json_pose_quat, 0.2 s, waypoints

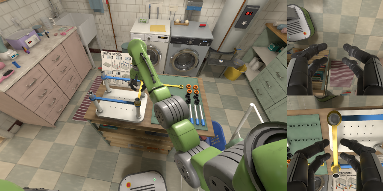R 583 -63 290, 0 0 -100, 33 95 0, 23, tips 18 -19 146, 18 19 147, -18 19 147, -18 -19 146. L 163 585 162, 0 0 -100, 26 97 0, 34, tips 18 25 146, 18 -25 146, -18 -25 147, -18 25 147. Base. Head -9 52. Camera 107 -10 824, 61 -10 -79, -17 -99 0
{"right": {"position": [0.583, -0.063, 0.290], "rotation": [0.003, -0.165, -0.986, -0.002], "gripper": 0.023, "thumb": [0.018, -0.019, 0.146], "index": [0.018, 0.019, 0.147], "middle": [-0.018, 0.019, 0.147], "ring": [-0.018, -0.019, 0.146]}, "left": {"position": [0.163, 0.585, 0.162], "rotation": [0.002, -0.129, -0.992, -0.001], "gripper": 0.034, "thumb": [0.018, 0.025, 0.146], "index": [0.018, -0.025, 0.146], "middle": [-0.018, -0.025, 0.147], "ring": [-0.018, 0.025, 0.147]}, "base": [0.000, 0.000, 0.000], "head": [-0.166, 0.908]}

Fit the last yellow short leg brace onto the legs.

{"right": {"index": [0.018, 0.019, 0.146], "middle": [-0.018, 0.020, 0.146]}, "left": {"position": [0.162, 0.585, 0.162], "gripper": 0.035, "thumb": [0.018, 0.025, 0.147], "index": [0.018, -0.025, 0.147]}, "base": [0.002, 0.000, 0.004]}
